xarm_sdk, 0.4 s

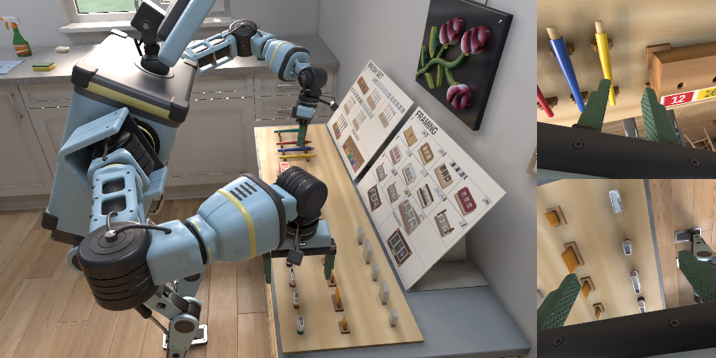R 411 -438 958, 0 1 -100, -100 1 0, 110. L 509 155 943, -19 -18 -97, -29 -93 23, 36. Base. Camera 318 -989 1559, 6 83 -55, 100 -9 -2
right.set_servo_cartesian([410.5, -438.2, 958.0, 179.8, 0.7, -90.7])
right.set_gripper_position(850)
left.set_servo_cartesian([509.0, 154.7, 943.3, 166.5, 7.0, -19.1])
left.set_gripper_position(275)
base.move(0.0, 0.0, 0.0)

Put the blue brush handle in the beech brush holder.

right.set_servo_cartesian([410.6, -438.0, 958.0, 179.8, 0.7, -90.7])
left.set_servo_cartesian([513.7, 215.5, 918.4, 177.8, 23.1, -3.2])
base.move(-0.3, 0.2, 0.0)
